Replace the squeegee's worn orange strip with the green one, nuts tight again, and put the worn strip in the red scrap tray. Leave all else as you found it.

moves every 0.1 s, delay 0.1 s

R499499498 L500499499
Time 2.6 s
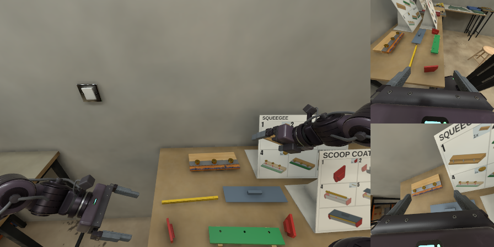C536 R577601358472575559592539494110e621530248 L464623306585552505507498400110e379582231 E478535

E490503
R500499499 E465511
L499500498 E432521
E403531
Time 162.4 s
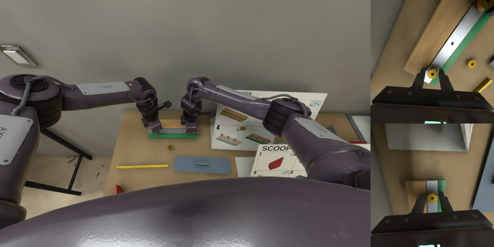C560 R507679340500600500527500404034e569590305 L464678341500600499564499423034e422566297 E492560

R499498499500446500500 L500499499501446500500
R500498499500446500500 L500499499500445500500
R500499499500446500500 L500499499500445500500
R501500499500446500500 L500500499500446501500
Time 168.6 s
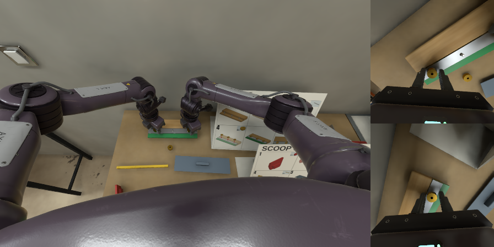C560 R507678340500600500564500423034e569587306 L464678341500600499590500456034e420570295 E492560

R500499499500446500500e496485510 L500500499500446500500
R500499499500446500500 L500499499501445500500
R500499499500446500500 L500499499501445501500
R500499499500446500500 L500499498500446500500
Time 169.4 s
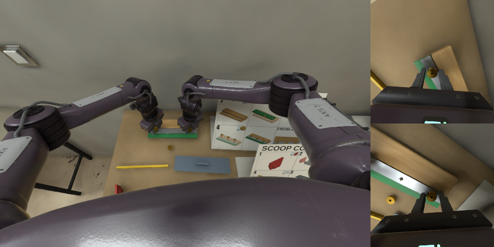C560 R507678341500600500570500572034e567575312 L464678341500600500535500594034e418582290 E492560

R500499499500446501500 L500499498500446500500
R501499499500446500500 L500500498500445500500
R501499499500446500500 L500499499500445500500
R500499498500445500500 L500499499500446500500
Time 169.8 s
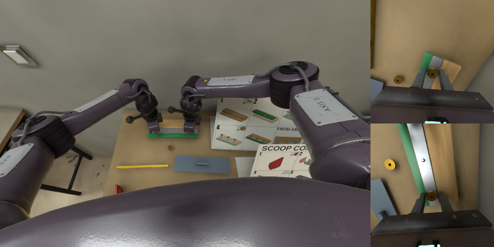C560 R507678341500600500494500600034e565569315 L464678341500600500453500588034e419587287 E492560

R500499498500448500478 L500499499500448500479
R500499499500460500500 L500500498500460500500
R500499499500474500500 L500499498500475500500
R500499499500488500500 L501499499500488500500
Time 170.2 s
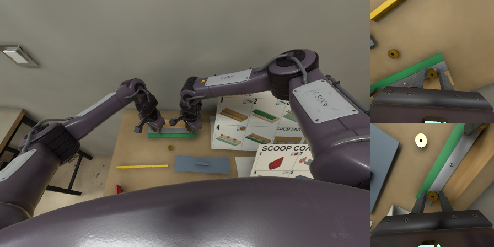C560 R507678341500600500437500578034e562564316 L464678341500600500411500546034e420591284 E492560

L501499499500496500500
hold
R501499499500500500500
hold
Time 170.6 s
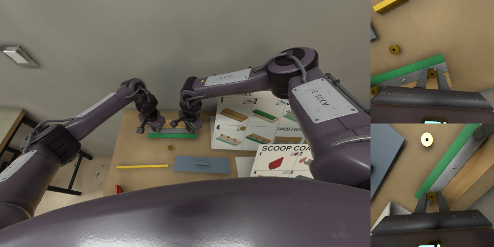C560 R507678341500600500435500576025e562564316 L464678341500600500409500542023e420591284 E492560

hold
R501499498500520500500 L500499499500521500500
R501499498500541500500 L501499499500541500500e500488509
R501499499500550500500 L501499499500550500500
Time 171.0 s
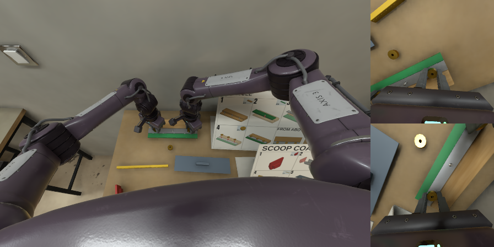C560 R507678340500600500461500592024e564566316 L464678341500600500427500568023e419589286 E492560

R500499500500553500500 L500499499500553500500
R500499500500555500500 L500499499500554500500
R500499499500555500500 L500499498500554500500
R500499499500554500500 L500499498500555500500
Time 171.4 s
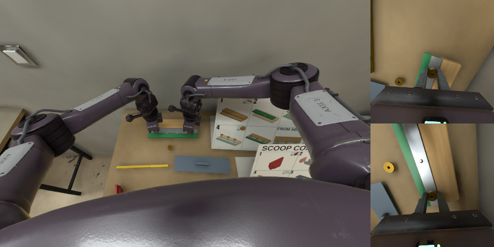C560 R507678340500600500541500591024e566573313 L464678341500600500500500600023e418584289 E492560

R500499499500554500500 L500499498500555500500
R500499499500554500500 L500499498500554500500
R500499498501555500500 L500499498500554500500
R500499498501555500500 L500499498500555500500
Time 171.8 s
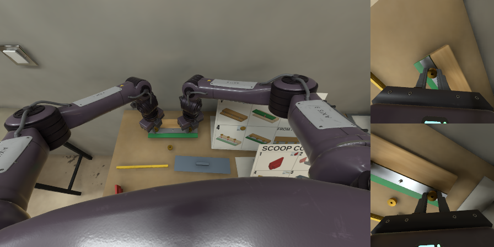C560 R507678340500600500595500530024e568579310 L465678341500600500574500567023e418579291 E492560

R500499499500554500500 L500499498500555500500e505484509
R501499499500554500500 L499499498500554500500
R501499499500555500500 L499499498500554500500
R501499499500555500500e498508495 L499499499500555500500
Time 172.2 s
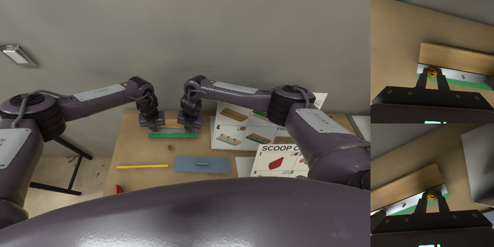C560 R507678340500600500586500449024e569585307 L465678341500600500599500489023e419572294 E492560

R501499499500554500500 L499499499500555500500
R502499499500554500500 L499499499500554500500
R502499498500555499500 L498499499500554500500
R502499498500555499500 L498499499500554500500
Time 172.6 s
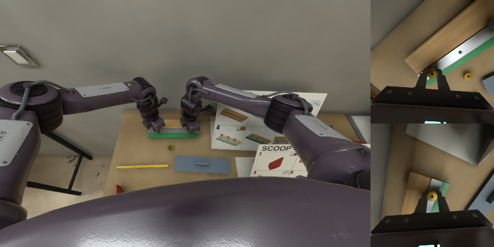C560 R507678341500600500520500402024e569590304 L465679341500600500558500419023e422566297 E492560

R502499499500554500500 L498499499500554500500
R502499499500554499500 L498499499500554500500
R502499499500552499500 L498499499501552500500
R502499498500540500500 L498499499501540500500
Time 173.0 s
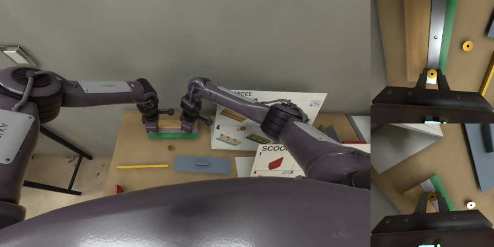C560 R507679341500600500442500419024e568595301 L465679341500600500480500402023e425560300 E492560

R502499498500526500510 L498499500500526501511
R501499499500512500500 L498499500500513501500
hold
hold
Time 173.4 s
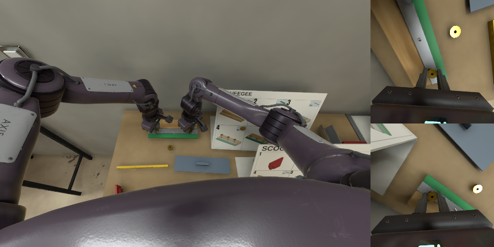C560 R507679341500600500424500435034e568596300 L465679341500600499457499410023e427558300 E492560

R500499498500500500500
L500499499
R500499499500496500500 L500499499501496500500
R500499499500479500500 L501499499501479500500
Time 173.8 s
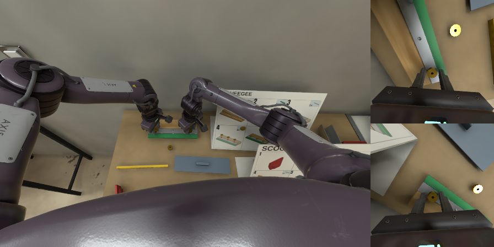C560 R507679341500600500426500433034e568596300 L464679341500600500459500409034e427558300 E492560

R500499499500461500500 L500499498500461500500
R500499499500451500500 L500499498500451500500
R499499499500447500500 L499500499500447500500
R499499498500446500500 L500500499500446500500
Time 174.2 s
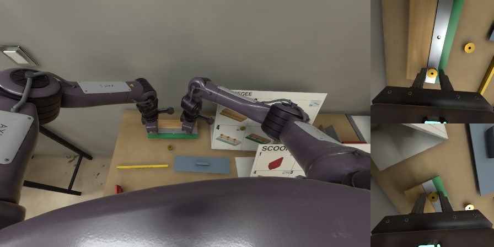C560 R507679341500600500486500401034e569592303 L464679341500600500527500404034e423564298 E492560

R500499499500446500500 L500499499500446500500
R500498499500446500500 L500499499500446500500
R500498499500445500500 L500499498500446500500
R500499499500445500500e498485510 L500499498501446500500
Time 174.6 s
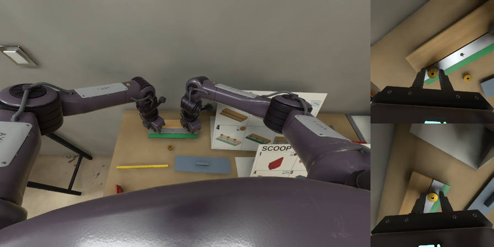C560 R507678341500600499564500423034e569588306 L464678341500600499590499456034e420571295 E492560

R501499499500446500500 L500499499500445501500e501512496
R501499499500446500500 L500499499500445500500
R500499498500446500500 L501499499500446500500
R500499498500446501500 L500500498500446500500
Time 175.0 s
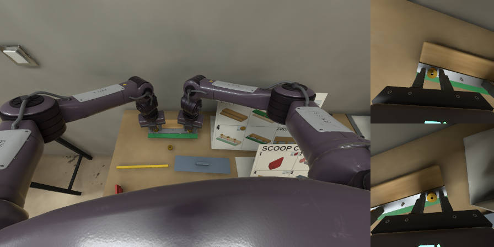C560 R507678340501600500600499496034e568581309 L464678341500600500593500537034e419576293 E492560

R500499499500446501500 L500499499500446500500
R500499500500446500500 L499499499500446500500
R500499499500445500500 L500499498500446501500
R500499499500445500500 L500499498500445500500
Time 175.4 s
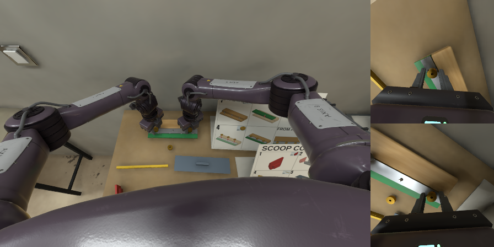C560 R507678341500600500570500572034e567576312 L464678341500600500535500594034e418582290 E492560

R500499499501446501500 L500499499500446500500
R500498499500446501500 L500500499500446500500
R501499499500446500500 L501500498500446500500
R500499499500445500500 L500499499500445500500e505508497
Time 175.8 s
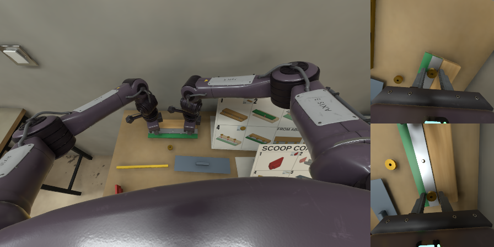C560 R507678341500600500494500600034e565569315 L464678341500600500454500589034e419588286 E492560

R500499498500448500478 L500499499500448500479
R500499499500460500500 L500499499500460500500
R501499499500475500500 L500499498500475500500
R500499499500488500500 L501499498500488500500
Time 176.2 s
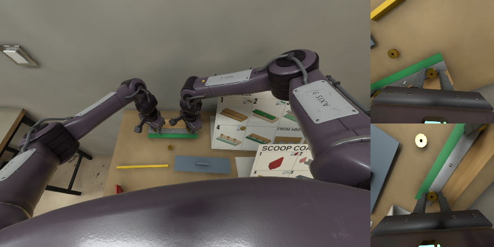C560 R507678340500600500437500578025e562564316 L464678341500600500411500546034e420591285 E492560

L501499499
hold
R501499499500500500500
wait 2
R500499499500520500500 L500499499500520500500
R500499499500541500500 L500499499500541500500
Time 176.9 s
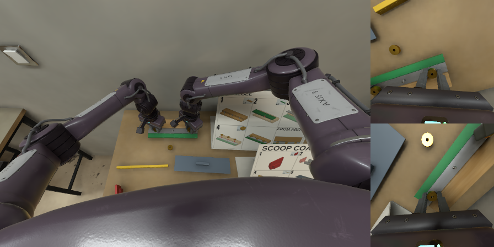C560 R507678341500600500438500578025e563565316 L465678341500600500412500547023e420590285 E492560

R500499499500550500500 L500499499500550500500
R500499499500553500500 L501499499500553500500
R500499499500554500500 L501499499500554500500
R500499499500555500500 L501499498500554500500
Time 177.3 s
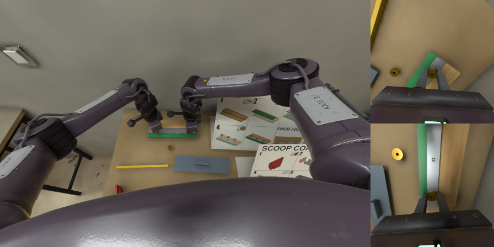C560 R507678341500600500511500599025e566572314 L464678341500600500470500595023e419586288 E492560

R500499499500555500500 L501499498500554500500e501486508
R500499499500554500500 L500499498500555500500
R500499499500554500500 L500499498500555500500
R500499498500555500500 L500499498500555500500
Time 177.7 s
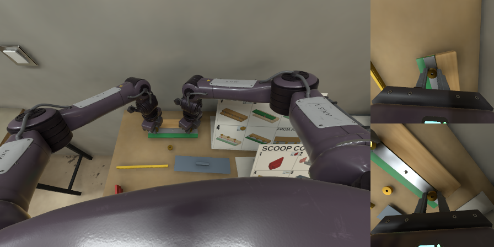C560 R507678340500600500581500559025e568578311 L464678341500600500550500586023e418580291 E492560

R500499498500555500500 L500499498500554500500
R500499499500554500500 L500499498500554500500
R500499499500554500500 L499499498500554500500
R501499499500555500500e497509496 L499499498500555500500
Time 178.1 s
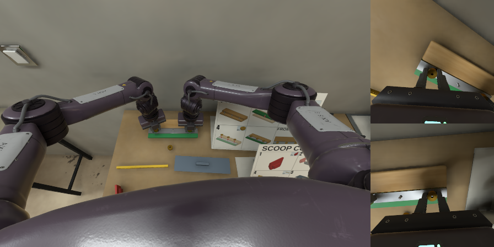C560 R507678340500600500598500479025e569584308 L465678341500600500598500520023e419575293 E492560

R501499499500554500500 L499499498500555500500
R501499499500554500500 L499499498500554500500e507484508
R501499498500555499500 L498499499500554500500
R501499498500555499500 L498499499500554500500
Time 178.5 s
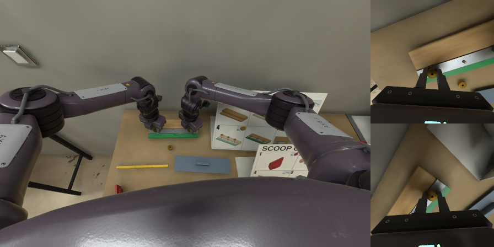C560 R507678341500600500550500413025e569589305 L465678341500600500581500441023e421568296 E492560

R502499498500554500500 L498499499500554500500
R502499499500554500500 L498499499500554500500
R502499499499554499500 L498499499500554500500
R502499499499552499500 L498499500500552500500
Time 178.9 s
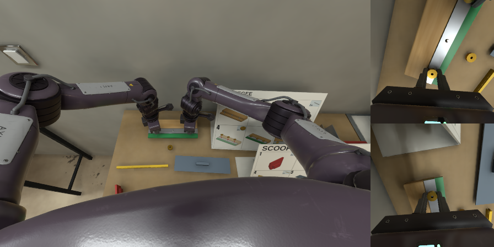C560 R507678341499600500469500405025e568594302 L465678341500600500510500401023e424561299 E492560

R502499498500540500500 L498499500501540500500
R502499498500526500510 L498499500501526501511
R501499499500513499509e497498502 L498499500500513501500
hold
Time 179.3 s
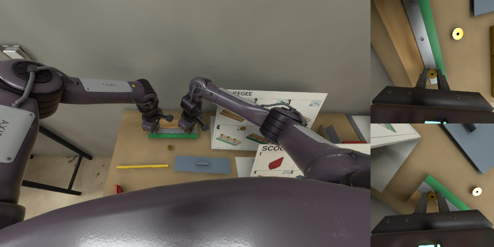C560 R507678341499600500425500434025e568596300 L465678341500600500458500409023e427558300 E492560

hold
R500499498
hold
R500499499500496500500e498494505 L500499498501496500500
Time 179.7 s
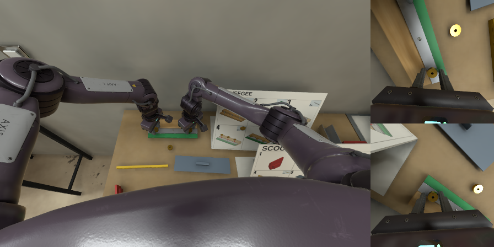C560 R507678340500600500424500435034e568595300 L464678341500600500457499410034e427558300 E492560

R500499499500479500500e499489508 L500499498501479500500
R500498499500461500500 L500499499500461500500
R500499499500451500500 L500499499500451500500
R500499499500447500500 L499499499500447500500
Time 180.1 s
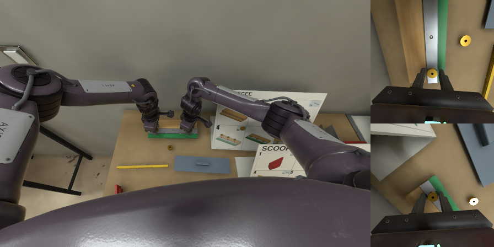C560 R507679341500600500466500406034e569591303 L464678341500600500507500400034e424562299 E492560

R499499499500446500500 L500499499500446500500
R500499498500446500500 L500500498500446500500
R500499498500446500500 L500500498500446500500
R500499499500446500500 L499499499500446500500
